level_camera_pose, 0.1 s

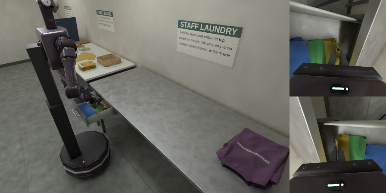R -450 938 1329, 44 77 47, -59 64 -49, 4. L -603 938 1514, 55 76 34, 59 -64 49, 11. Base. Camera 1693, -2 54 84, 100 4 0
R388735582544577547441564451004 L349734629555576534559436549011 B500500500

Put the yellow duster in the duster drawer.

R387735581544577547441564451004 L348735628555576534559436549009
